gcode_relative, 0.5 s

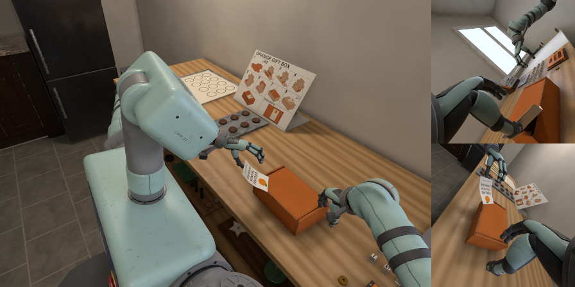R 468 -107 159, 2 2 -100, 45 89 2, 51, tips 13 8 104, 18 71 105, 3 71 105. L 417 164 162, 40 -43 -81, -55 60 -59, 58, tips 13 0 103, 18 -71 105, 4 -71 105. Base. Camera -31 -353 757, 41 68 -61, 86 -51 0

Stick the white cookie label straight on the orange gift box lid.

T1 G91 G1 X-4.9 Y-13.4 Z4.5 A0.0 B0.0 C0.0 S51.0
T2 G91 G1 X-1.1 Y2.7 Z3.1 A0.2 B0.6 C-0.9 S51.6
T2 M100 (thumb) -0.6 -4.6 0.4
